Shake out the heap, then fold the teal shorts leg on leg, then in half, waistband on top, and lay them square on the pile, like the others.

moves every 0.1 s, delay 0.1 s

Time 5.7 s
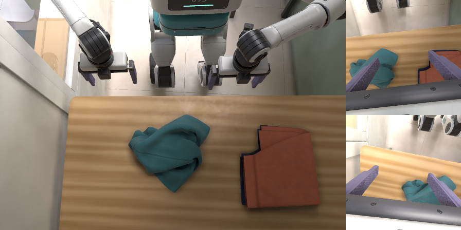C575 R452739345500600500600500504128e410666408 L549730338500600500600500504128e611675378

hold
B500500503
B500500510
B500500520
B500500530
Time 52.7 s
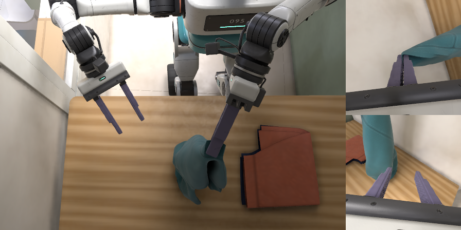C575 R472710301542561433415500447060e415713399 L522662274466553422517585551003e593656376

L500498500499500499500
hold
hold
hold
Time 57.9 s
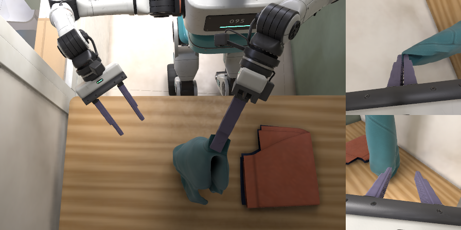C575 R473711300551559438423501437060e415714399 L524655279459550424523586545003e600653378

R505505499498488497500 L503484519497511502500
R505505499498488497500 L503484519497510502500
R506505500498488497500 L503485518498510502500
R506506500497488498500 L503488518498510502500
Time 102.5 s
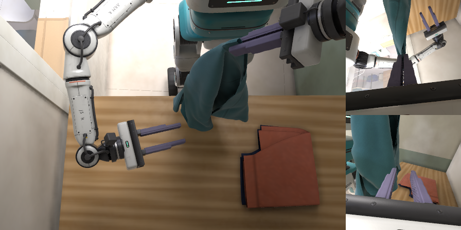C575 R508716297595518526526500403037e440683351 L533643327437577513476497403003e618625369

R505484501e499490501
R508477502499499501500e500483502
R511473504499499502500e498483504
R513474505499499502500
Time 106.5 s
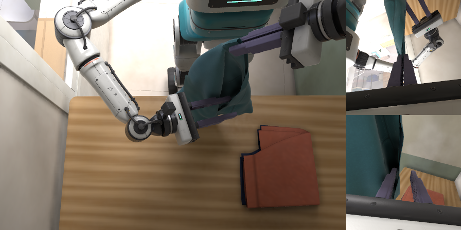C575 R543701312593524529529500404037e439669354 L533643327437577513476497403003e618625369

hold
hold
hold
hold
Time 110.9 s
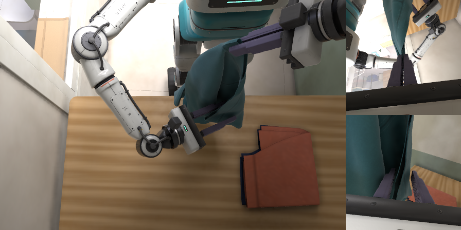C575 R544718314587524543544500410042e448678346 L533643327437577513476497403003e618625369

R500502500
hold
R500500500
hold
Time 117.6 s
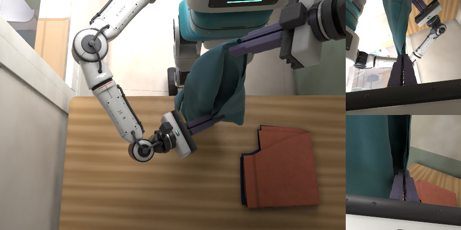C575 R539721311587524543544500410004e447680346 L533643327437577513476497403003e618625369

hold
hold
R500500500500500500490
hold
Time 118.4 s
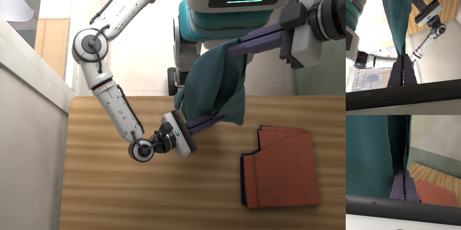C575 R539721311587524543544500410003e447680346 L533643327437577513476497403003e618625369

hold
hold
hold
hold
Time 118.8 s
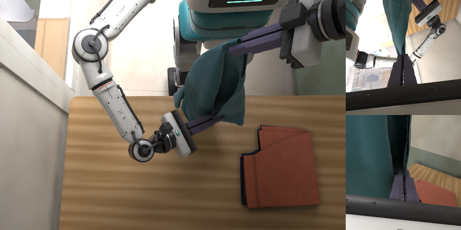C575 R539721311587524543544500410003e447680346 L533643327437577513476497403003e618625369

hold
hold
hold
hold
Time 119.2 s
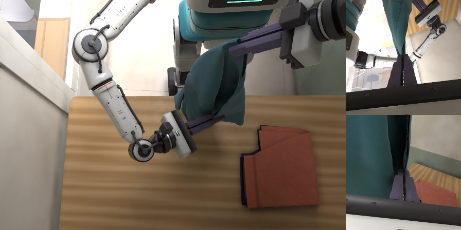C575 R539721311587524543544500410003e447680346 L533643327437577513476497403003e618625369

hold
hold
hold
hold
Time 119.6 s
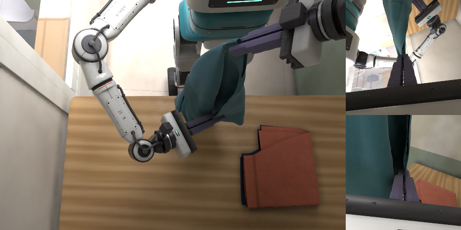C575 R539721311587524543544500410003e447680346 L533643327437577513476497403003e618625369

hold
R497499498499501500500 L500500500497503500500
R493497495498503501500 L500500499493507500500
R488495492497505502500 L500500498488510499500
R484494490496506502500 L501500497485513498500
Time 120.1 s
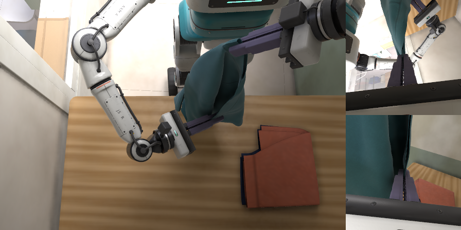C575 R537720310588525541542499409003e446679347 L533643326438578512471492405003e618625369

R482494489495506502500e487490512 L501500497484514498500e495497504
R482493488495507502500 L501500496484514499500
R482493489495507502500 L501500495484514499500
R482492490496507503500 L501500494484514498500
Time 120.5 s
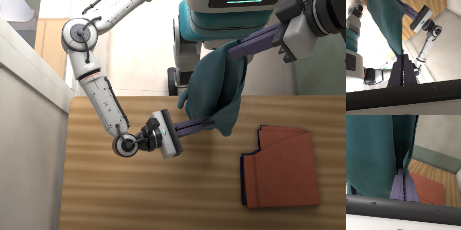C575 R530717305590531530533494406003e440676352 L533643325442581506452472417003e617624370

R481492490496507503500 L500501495484515498500
R480492491495506502500 L500501495484515498500
R480491491495506502500 L501500494484514499500
R479490491496507502500 L500500493484514499500
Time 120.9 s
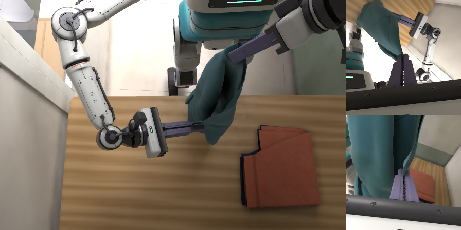C575 R520714301592536517523488403003e433673359 L533644322445584498433454442003e617624370

R479491492496507502500e489493515 L500501493484514498500
R479491492495507502500 L500501494484514498500
R478490492495507504500 L500500494484515497500
R477490493495507505500 L501501493484515496500
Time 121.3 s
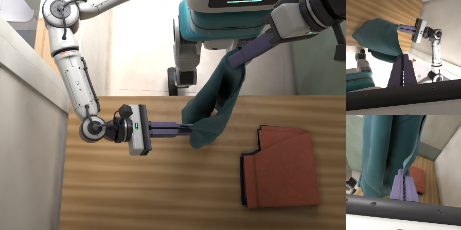C575 R511710297591540505513482403003e428671366 L533644319446583489422445470003e619623371

R476490493494507506500 L499503493485515494500
R475490493494507507500e490500517 L499503492485515493500
R474489493494507508500e491500516 L498504491485515493500
R474489493494507508500 L498504491484515493500
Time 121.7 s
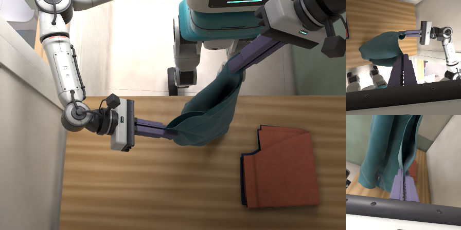C575 R500705294587549491505474403003e424670374 L533646316450585482414450502003e617624370

R474488493494507508500 L498505491484515493500
R473488493494507507500 L497505491484515493500
R472487493493507507500 L496505490485515492500
R472487494493508508500 L496505489485515492500e497499501
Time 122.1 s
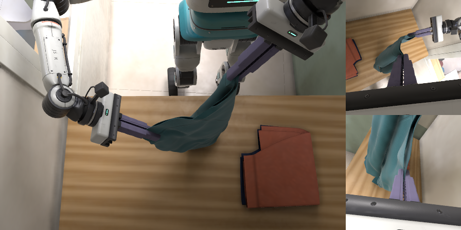C575 R488700291579557478498466406003e421670380 L531648312454585473413464532003e616624370

R473486495494508508500 L496505489485515493500e501499501
R475485495494507507500 L497505489484515493500e503501500
R475484495494507508500 L497505489484515493500e502501498
R475483496494507509500 L496506489485515491500e500501498
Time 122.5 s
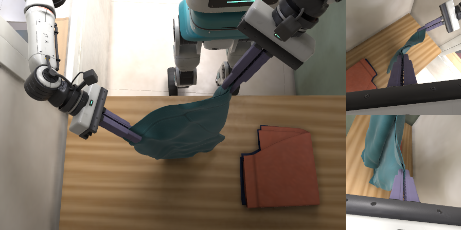C575 R477694289569563463492456410003e419670386 L530651307457583463420484558003e617624370

R476482497494506510500 L497506489486515488500e494501498
R476482497495505511500 L497507489486515486500e489501498
R476481497495505511500 L498507489486515485500e488500498
R477479498495505511500 L497507489487514485500e489500499
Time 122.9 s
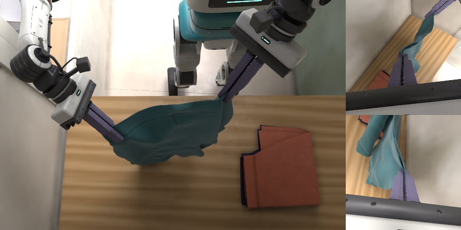C575 R466686287555569453492448415003e419668388 L528654302463581455436512576003e613625369

R477477499495505512500 L497507489487514485500
R477476499495505512500 L497507488486515484500
R478475498495505512500 L496507488486515484500
R478474498495505512500 L495507488486514485500
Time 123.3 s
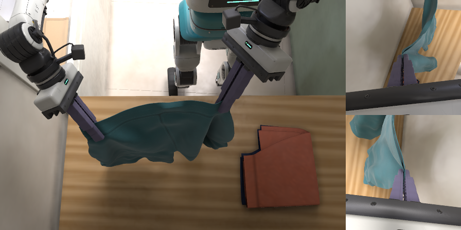C575 R456676287538573444496441420003e420663389 L527657297471579446460541582003e608625368

R479473500495505512500 L496507487486514485500
R480473500495505512500e503494497 L496507488487514485500
R484477500495504510500 L497506490490512488500
R488484500497503507500 L497504493492508491500
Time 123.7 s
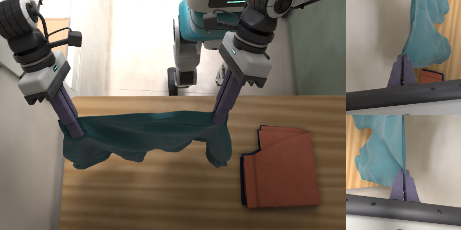C575 R447665286521574436501435424003e421660388 L525660291476574437489563577003e606626367

R494491500 L499502496496504495500
R498497500499500501500
hold
hold
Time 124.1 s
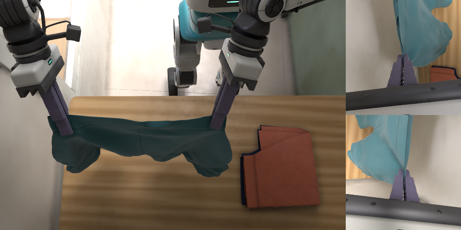C575 R444662286516574435503433426003e422659388 L524661290477572435497567574003e606626367

R500499501
hold
hold
L500500501499500500500
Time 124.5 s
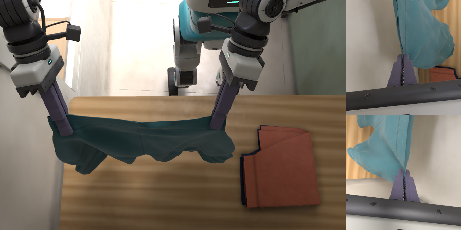C575 R444662286516574434503433426003e422659388 L524661290477572435497567574003e606626367

hold
hold
hold
hold
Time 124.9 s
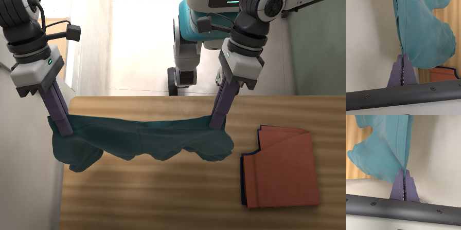C575 R444662286516574434503433426003e422659388 L524661290477571434497567574003e606626368

hold
hold
hold
hold
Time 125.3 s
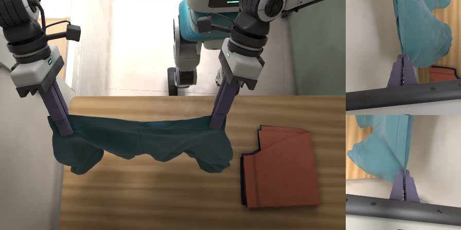C575 R444662286516574435503433426003e422659388 L524661290477572434497567574003e606626367

hold
hold
hold
hold
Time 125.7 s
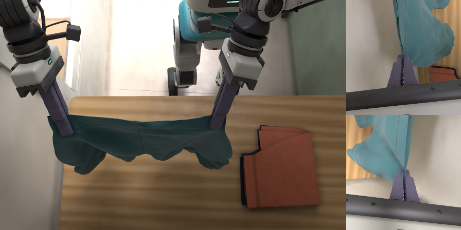C575 R444662286516574435503433426003e422659388 L524661290477572434497567574003e606626367

hold
hold
hold
hold
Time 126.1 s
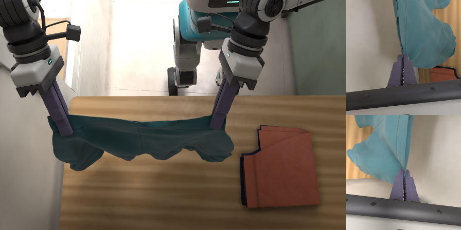C575 R444662286516574435503433426003e422659388 L524661290477572434497567574003e606626367

hold
hold
hold
hold
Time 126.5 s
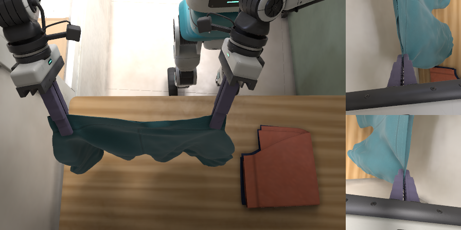C575 R444662286516574435503433426003e422659388 L524661290477572434497567574003e606626367

hold
hold
hold
hold
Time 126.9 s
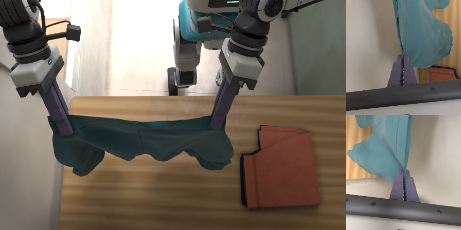C575 R444662286516574435503433426003e422659388 L524661290477572434497567574003e606626367

hold
hold
hold
hold
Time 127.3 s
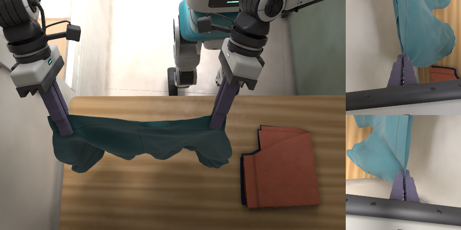C575 R444662286516574435503433426003e422659388 L524661290477572434497567574003e606626367

hold
hold
hold
hold
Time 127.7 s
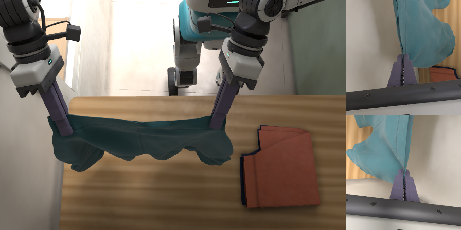C575 R444662286516574435503433426003e422659388 L524661290477572434497567574003e606626367

hold
hold
hold
hold
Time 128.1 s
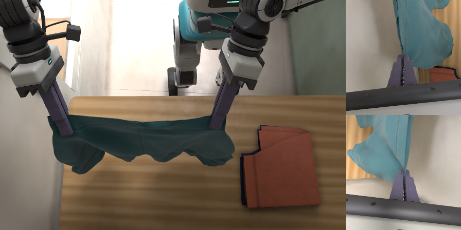C575 R444662286516574435503433426003e422659388 L524661290477572434497567574003e606626367

hold
hold
hold
hold
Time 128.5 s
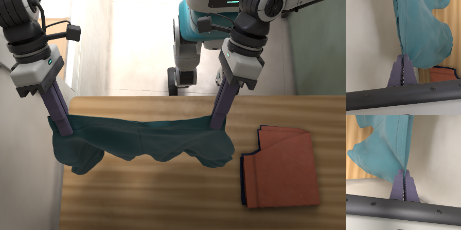C575 R444662286516574435503433426003e422659388 L524661290477572434497567574003e606626367

hold
hold
hold
hold
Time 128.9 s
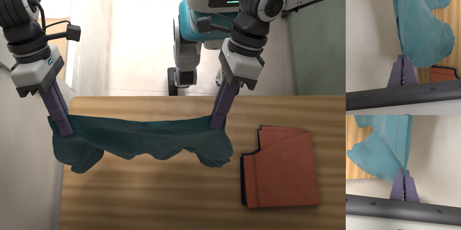C575 R444662286516574435503433426003e422659388 L524661290477572434497567574003e606626367

hold
hold
R497500524503500500500 L499500524504500500500
R494500545507500500500 L497500545507500500500
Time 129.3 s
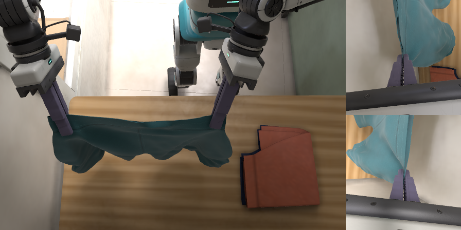C575 R444662287516574435503434425003e421660389 L524662291477572435497567575003e607625368

R494498536505500500500 L496498536505500500500
R496493505499500500500 L497494504499500499500
R500466444482500500500 L500467443482500499500e485503499
R502439401467500499500 L502440401467500499500e477509493
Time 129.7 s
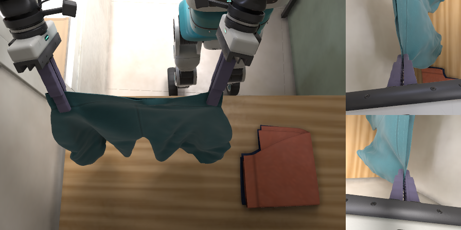C575 R442660298516576437503436423003e420662392 L522660302477575438497564577003e607623371

R501452427474500499500 L503451427474500499500e483508493
R498486482491501500500 L500485482491500500500e496501499
R495530553514501501500 L495530552515500501500e512492508
R494559599532500501500 L495559597532500501500e520490509
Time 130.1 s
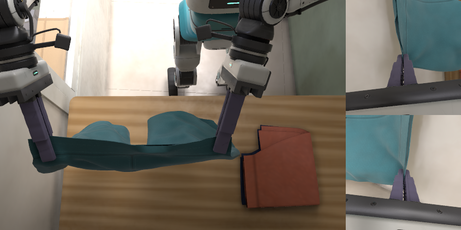C575 R443646274517558420502419442003e422658387 L523646278477556420497582558003e603624370

R496546576526499501500 L498545575525500500500e514494505
R499512520509499500500 L501511519508500499500
R503470447486500499500 L503469446485500499500
R505440403468500499500 L504440402468500499500
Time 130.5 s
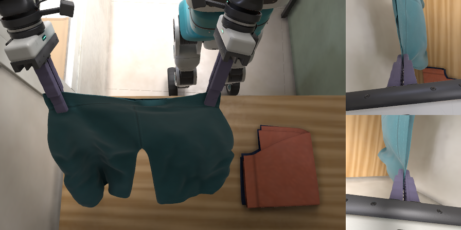C575 R441659295517574435503434425003e421660389 L521658299477572435498566575003e604624370

R503452427474500500500 L505452427474500499500
R500485481490501500500 L502485480490500500500
R497526546511501500500 L497526544511500501500e512491510
R495554586525500500500 L496554584525500501500e518488513
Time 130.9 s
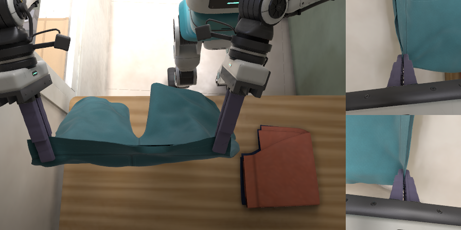C575 R443645271517555418503417445003e424657383 L523645275477553418498583555003e601626368

R497543565520499500500 L498542565520499500500
R499518522 L500516521
R501505485500500500500 L502504483499500500500
R502502464492500500500 L502503463492501500500
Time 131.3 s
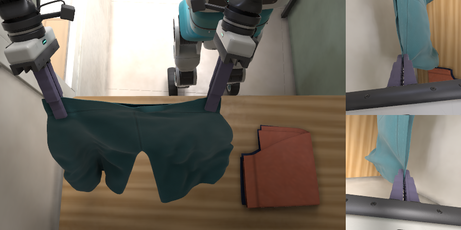C575 R441660295517572433503431427003e419665392 L522660299477571433497568573003e606623372

R502502452487500500500 L502502452487500499500
R502504446484500499500 L502503445484500499500
R502506442483500499500 L503506441483500499500
R502508441482500499500e502505489 L503508440483500500500
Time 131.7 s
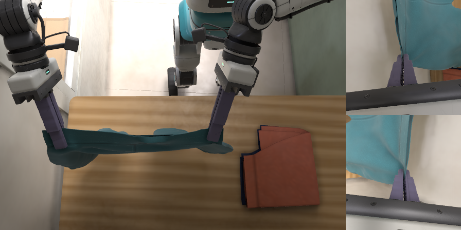C575 R442662273517559421502419441003e420666386 L523662276477557421498581559003e603628365

R502509443483500499500e504502487 L503510442483500500500
R501509447484500499500 L503510446484500499500
R501509450485501500500 L502510450485500499500
R501509453487501500500 L502508453487500500500e491532477
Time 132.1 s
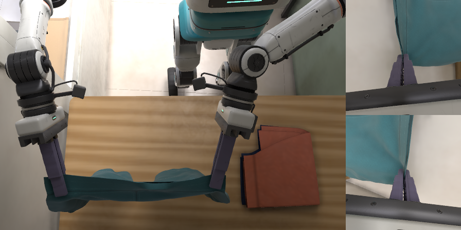C575 R443667248518539410502408460003e423667378 L524666252478538410499592540003e597637358

R501508459489500499500 L502507458489500500500e494536476
R501507465491500499500 L503507463491500500500e492532482
R500504474494501500500 L501504473493500500500e492526487
R500501483496501500500 L501501482495500500500e495521491
